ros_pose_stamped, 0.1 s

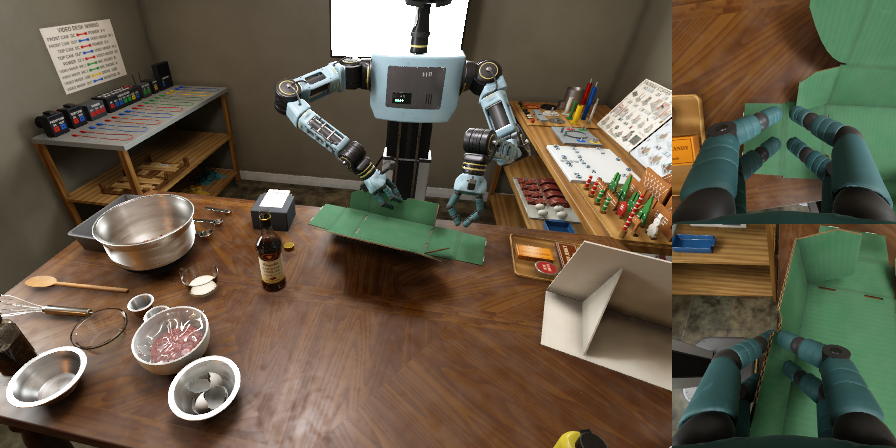R 398 -25 942, 2 68 -73, 100 0 4, 0, tips 18 -11 132, 19 0 127, -19 5 129, -19 -8 131. L 576 169 1008, 36 -6 -93, -16 -99 0, 5, tips 19 12 129, 19 -9 129, -19 -11 128, -19 11 128. Base. Camera 1476 -7 1581, -81 -17 -56, -20 98 -1
right_pose: {position: {x: 0.3978, y: -0.0254, z: 0.9417}, orientation: {x: -0.652, y: -0.664, z: -0.271, w: 0.248}}
right_gripper: {position: 0.0000}
right_thumb: {thumb_x: 0.0180, thumb_y: -0.0114, thumb_z: 0.1322}
right_index: {index_x: 0.0186, index_y: 0.0002, index_z: 0.1274}
right_middle: {middle_x: -0.0186, middle_y: 0.0047, middle_z: 0.1293}
right_ring: {ring_x: -0.0186, ring_y: -0.0083, ring_z: 0.1306}
left_pose: {position: {x: 0.5762, y: 0.1691, z: 1.0083}, orientation: {x: 0.979, y: -0.080, z: 0.184, w: 0.015}}
left_gripper: {position: 0.0053}
left_thumb: {thumb_x: 0.0190, thumb_y: 0.0123, thumb_z: 0.1289}
left_index: {index_x: 0.0186, index_y: -0.0092, index_z: 0.1285}
left_middle: {middle_x: -0.0186, middle_y: -0.0108, middle_z: 0.1284}
left_ring: {ring_x: -0.0186, ring_y: 0.0107, ring_z: 0.1281}
base: {forward: 0.0000, left: 0.0000, turn_left: 0.000}

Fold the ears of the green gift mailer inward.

right_pose: {position: {x: 0.3985, y: -0.0241, z: 0.9354}, orientation: {x: -0.655, y: -0.661, z: -0.267, w: 0.251}}
right_thumb: {thumb_x: 0.0186, thumb_y: 0.0137, thumb_z: 0.1192}
right_index: {index_x: 0.0186, index_y: -0.0203, index_z: 0.1139}
right_middle: {middle_x: -0.0186, middle_y: -0.0232, middle_z: 0.1113}
right_ring: {ring_x: -0.0186, ring_y: 0.0218, ring_z: 0.1119}
left_pose: {position: {x: 0.6381, y: 0.2000, z: 0.9907}, orientation: {x: 0.975, y: -0.118, z: 0.187, w: 0.024}}
left_gripper: {position: 0.0061}
left_thumb: {thumb_x: 0.0190, thumb_y: 0.0163, thumb_z: 0.1309}
left_index: {index_x: 0.0186, index_y: -0.0142, index_z: 0.1305}
left_middle: {middle_x: -0.0186, middle_y: -0.0158, middle_z: 0.1304}
left_ring: {ring_x: -0.0186, ring_y: 0.0157, ring_z: 0.1311}
